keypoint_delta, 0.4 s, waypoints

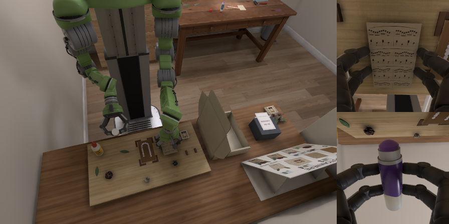R -197 745 379, 25 37 -89, 96 0 27, 24, tips 18 -22 129, 18 18 130, -18 19 129, -18 -20 129. L 45 846 392, 0 100 0, -96 0 -28, 71, tips 18 44 147, 18 -43 146, -18 -43 147, -18 44 146. Base. Camera 899, 5 82 57, 100 -6 0

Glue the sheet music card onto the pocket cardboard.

R499500500515498503487498496t500506498i500488494m500487494r500516492 L419500476516500502488500494t500498500i500502500m500503500r500497500 B500500500
